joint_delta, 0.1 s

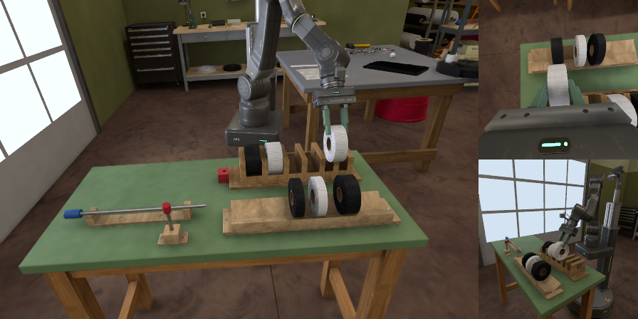R joints -46 29 90 -29 35 52, 549 330 208, 53 14 -84, 25 -97 0, 38. Torso joints 409. Base. Camera 1356 231 580, -83 -21 -51, -21 98 -5

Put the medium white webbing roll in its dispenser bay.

R511447562528502469490 B500500500
